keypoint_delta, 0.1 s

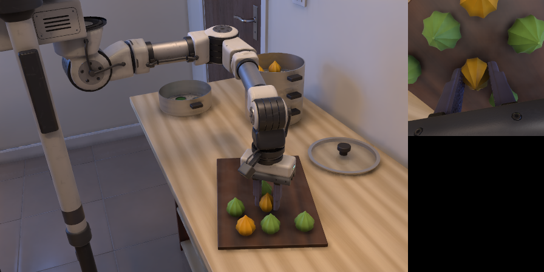R 110 605 768, 0 100 -1, -91 1 43, 32. Base. Camera 644, -3 48 87, 100 6 0

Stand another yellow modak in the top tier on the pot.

R501459515496500501505499500 B500500500
